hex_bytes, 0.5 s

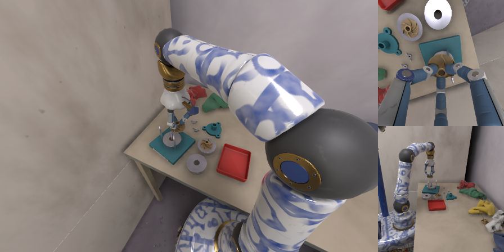R -42 362 357, 0 100 1, -99 0 -16, 15, tips 0 -15 146, 14 8 146, -13 7 146. Base. Camera 553, 0 73 68, 100 0 0

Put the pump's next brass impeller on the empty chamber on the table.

A9961DA4E800800800FF3800800800800800800800800800800800800
